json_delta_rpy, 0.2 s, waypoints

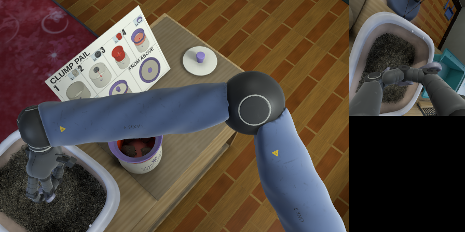R 810 118 235, -24 34 -91, -49 77 41, 0, tips 0 -2 164, 15 -27 118, -15 32 178. Base. Camera 444 -28 1173, 30 -26 -92, -65 -76 0

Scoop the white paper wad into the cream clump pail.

{"arm": {"position": {"x": 20.0, "y": 2.3, "z": 3.9}, "rotation": {"roll": -1.3, "pitch": 7.1, "yaw": -1.1}, "thumb": {"thumb_x": 0.0, "thumb_y": 5.2, "thumb_z": -2.3}, "index": {"index_x": 0.0, "index_y": -0.1, "index_z": -0.3}, "middle": {"middle_x": 0.0, "middle_y": -15.6, "middle_z": -5.0}}}
